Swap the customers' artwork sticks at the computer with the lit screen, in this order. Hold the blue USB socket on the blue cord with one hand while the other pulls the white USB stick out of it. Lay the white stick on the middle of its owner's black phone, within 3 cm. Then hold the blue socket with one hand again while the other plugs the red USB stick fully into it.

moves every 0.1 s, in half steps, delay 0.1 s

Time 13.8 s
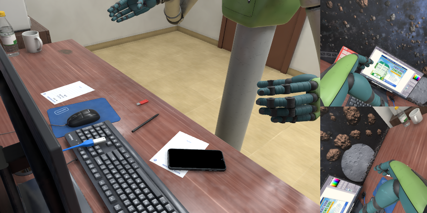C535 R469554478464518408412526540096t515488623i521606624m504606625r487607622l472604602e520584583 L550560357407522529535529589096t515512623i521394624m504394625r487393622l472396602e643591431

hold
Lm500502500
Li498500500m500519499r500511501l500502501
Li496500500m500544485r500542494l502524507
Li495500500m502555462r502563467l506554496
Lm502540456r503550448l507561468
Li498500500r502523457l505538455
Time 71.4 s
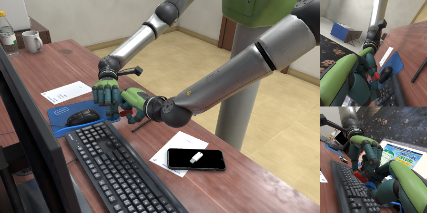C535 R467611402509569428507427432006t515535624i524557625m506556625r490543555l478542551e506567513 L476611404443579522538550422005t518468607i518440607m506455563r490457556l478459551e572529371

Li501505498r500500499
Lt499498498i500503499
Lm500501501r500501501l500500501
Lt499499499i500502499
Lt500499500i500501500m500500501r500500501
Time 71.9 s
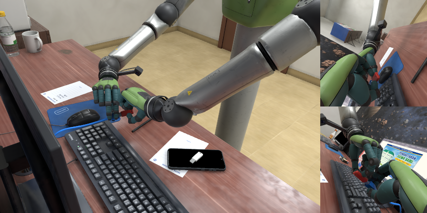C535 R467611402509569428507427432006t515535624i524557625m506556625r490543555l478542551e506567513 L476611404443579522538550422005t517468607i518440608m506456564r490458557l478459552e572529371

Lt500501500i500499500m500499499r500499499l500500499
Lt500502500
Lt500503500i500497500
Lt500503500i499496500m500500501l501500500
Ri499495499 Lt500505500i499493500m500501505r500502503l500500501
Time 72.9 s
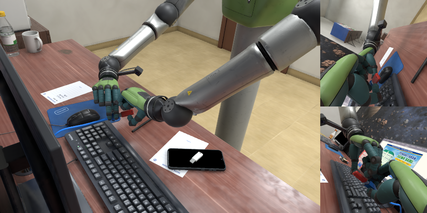C535 R467611402509569428507427432006t516535624i524557625m506556625r490543555l478542551e506567513 L476611404443579522538550422016t517475607i517432608m506456572r490460564l479462557e572529371

Lm500501502r500500502
Lr500500502
Lr500500502l500500501
L502502500502500500500
L504504501511504507500
L506508501522506513500
L508510502528508514500
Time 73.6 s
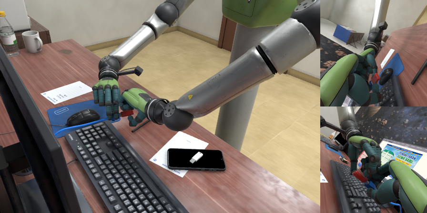C535 R467611402509569428507427432006t516535624i524556625m506556625r490543555l478542551e506567513 L477612404440574530534558426015t517475607i517432608m506457574r490460567l479461559e573533371

L510508502526508514500
L506506501516504510500
Lr500500499
hold
hold
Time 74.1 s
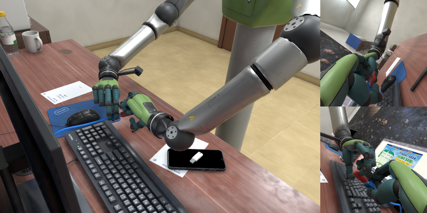C535 R467611402509569428507427432006t516535624i524556625m506556625r490543555l478542551e506567513 L478613405436565541527569433015t517475607i517432608m506457574r490460566l479461559e572540374

Lt500495500i500505500
hold
Li500505500
Lt500498500i501505500
Li501505500
Lt500498500i501505500
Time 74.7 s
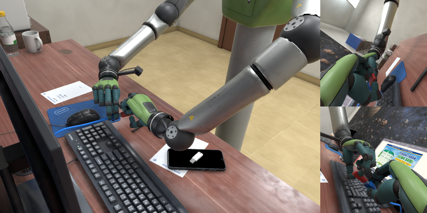C535 R467611402509569428507427432006t516535624i524557625m506556625r490543555l478542551e506567513 L478613405436565541527569433007t517469607i518438608m506457574r490460566l479461559e572540374

Lt500499500i500501500
Rt501511497i498494498m500494497 Lt500499498i500502498
Lt501497497i501504497m500500497r500500497l500499498
Lt501495497i501506496l501500497
Li501506497m500500497r500500497l501499497
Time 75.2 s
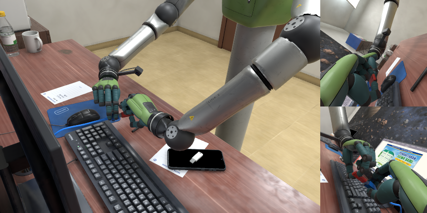C535 R467611402509569428507427432006t515535624i523556625m506556625r490543555l478542551e506567513 L478613405436565541527569433005t518468606i519440608m506457572r490460564l479461558e572540374

Lt500495498i501507497m500500497r500500497l501499497
Lm500500497r500500497
Lm500500497r500500497l500500498
Lm500500497r500500497l500500498
Rt503519493i499492497m500492496r500500501l500500501 L498500500t501491496i502512494m500500497r500499498
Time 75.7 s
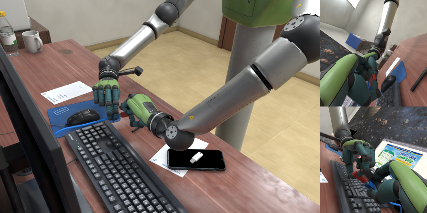C535 R467611402509569428507427432006t515535624i523556625m506556625r490543555l478542551e506567513 L478613405436565541527569433004t518468606i518440608m506457568r490460560l479460554e572540374

Rt504528487i498487494m499487493 L496500499500498498500t502486493i503516491l500499498
Rt504528487i497486494 L492500500499496496500i503517490m500499498r500499499
Rt504528487i497486494m499486493 L490500498t502484492m500499498r499499498
Rr500500499 L491500496l500499499
Rl501500499 Li503517490m500499499r500499499
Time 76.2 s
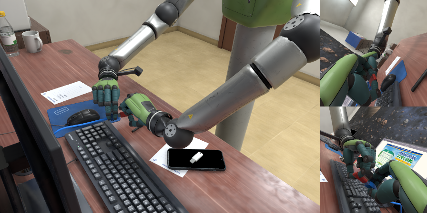C535 R466611402509569428507427432005t514536623i523556625m506556625r490543556l478542551e506567513 L477613405437566540529568433005t518468606i519440608m506456564r490459557l479459552e571540374

hold
Lr500498499
hold
L495502497
L491502496500498500500
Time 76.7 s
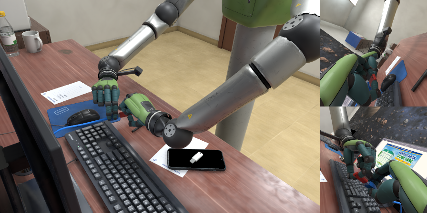C535 R466611402509569428507427432005t514536623i524555625m507556626r490543556l478542551e506567513 L476613405437566540529568433005t518468606i518440608m506455563r490457556l478458551e571540374

Rt506528488m498485492 L489502495500496502500
L487502495
L487502493
Rt508528487m501484491 L487502493500498500500
L489502493
